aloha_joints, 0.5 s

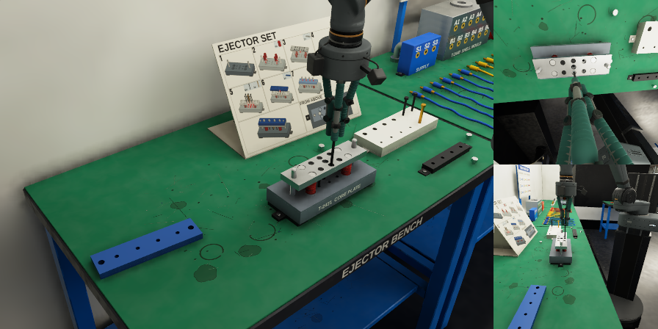R joints 29 13 21 102 -18 66 -41, 454 -313 177, 0 0 -100, -34 -94 0, 11. Torso joints 761. Base. Camera 790 575 722, -13 -82 -56, -99 16 0
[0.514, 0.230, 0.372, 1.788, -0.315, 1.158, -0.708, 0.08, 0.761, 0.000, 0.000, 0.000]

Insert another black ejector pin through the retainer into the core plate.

[0.510, 0.235, 0.384, 1.804, -0.303, 1.124, -0.698, 0.00, 0.761, 0.000, 0.000, 0.000]
